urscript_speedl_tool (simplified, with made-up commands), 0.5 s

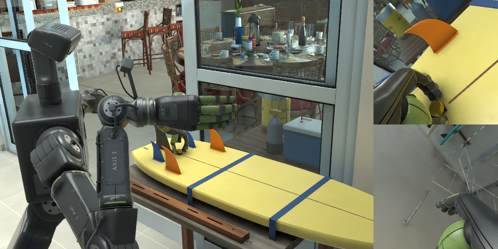R 45 275 931, 73 13 67, 69 -11 -72, 96, tips 15 -12 123, 21 106 124, 4 106 125, -13 107 122, -28 104 102. L -71 788 1867, 0 100 0, -79 0 -62, 31, tips 16 -24 124, 24 -69 125, 7 -71 125, -10 -41 60, -22 -40 54. Base. Camera 1630, -2 33 94, 100 5 0

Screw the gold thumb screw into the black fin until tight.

right: speedl(in_tool([0.000, 0.000, 0.000, 0.00, 0.00, 0.00]), a=5)
right: rq_move(0)
right: set_thumb([0.000, 0.000, 0.000])
right: set_index([0.000, 0.000, 0.000])
right: set_middle([0.000, 0.000, 0.000])
right: set_ring([0.000, 0.000, 0.000])
right: set_little([0.000, 0.000, 0.000])
left: speedl(in_tool([-0.009, 0.000, -0.003, 0.00, 0.00, -0.02]), a=5)
left: rq_move(176)
left: set_thumb([0.000, -0.003, 0.001])
left: set_index([-0.001, 0.009, 0.000])
left: set_middle([-0.002, 0.002, 0.000])
left: set_ring([0.000, -0.001, 0.003])
left: set_little([-0.001, 0.000, 0.002])
set_base([0.000, 0.000, 0.000])
